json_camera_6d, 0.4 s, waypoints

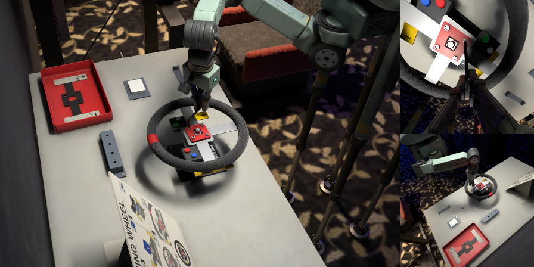R 7 -82 1255, 4 61 79, -80 -45 39, 4. Base. Camera 1844, 4 -70 -71
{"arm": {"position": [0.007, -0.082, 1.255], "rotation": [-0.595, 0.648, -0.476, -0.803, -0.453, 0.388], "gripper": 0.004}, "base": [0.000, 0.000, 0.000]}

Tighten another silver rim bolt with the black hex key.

{"arm": {"position": [0.025, -0.068, 1.242], "rotation": [-0.836, 0.459, -0.301, -0.543, -0.612, 0.575], "gripper": 0.000}, "base": [0.000, 0.000, 0.000]}
